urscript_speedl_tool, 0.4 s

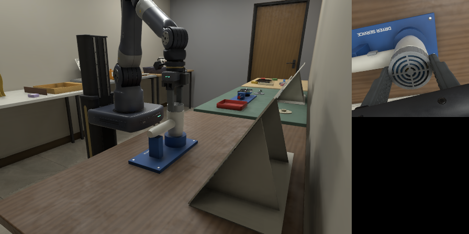R -2 177 743, 1 100 0, 42 0 91, 58. Base. Camera 1183, 0 28 96, 100 0 0

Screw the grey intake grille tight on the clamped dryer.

speedl(in_tool([0.000, 0.000, 0.000, 0.00, 0.00, 0.02]), a=5)
rq_move(78)
set_base([0.000, 0.000, 0.000])
